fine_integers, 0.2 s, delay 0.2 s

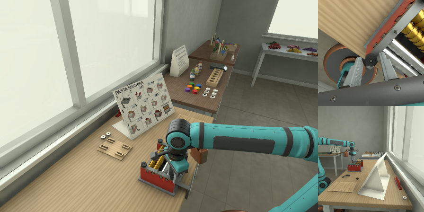R 479 100 111, 0 -1 -100, 79 -62 0, 35. Base. Camera 358 576 740, 34 -78 -53, -90 -43 6
47876,9989,11093,28222,13698,-94,3473,0,0,0

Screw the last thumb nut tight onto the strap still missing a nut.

48346,8759,14821,27787,14565,-122,3473,1,0,0
